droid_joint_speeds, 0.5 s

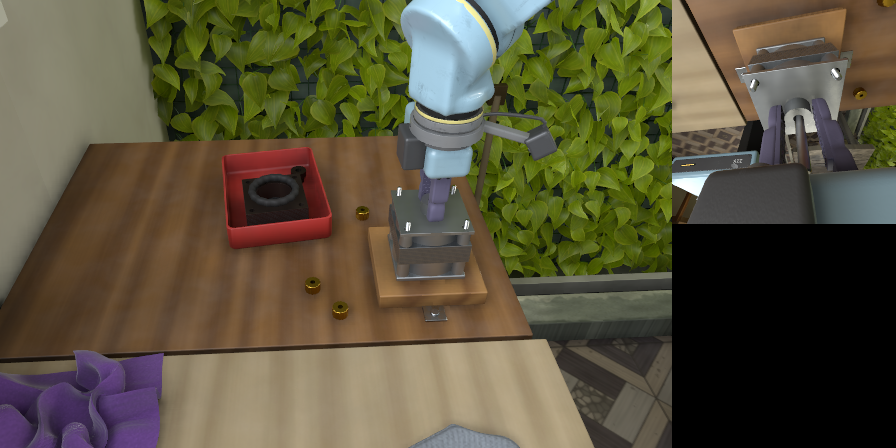R joints 16 34 -20 107 3 49 -61, 483 -248 104, 0 0 -100, 7 -100 0, 25. Torso joints 462. Camera 618 214 463, -5 -77 -63, -100 6 1

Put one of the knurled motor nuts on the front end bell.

[-0.05, -0.09, -0.06, -0.04, -0.08, 0.15, -0.01, 0.56, 0.000]
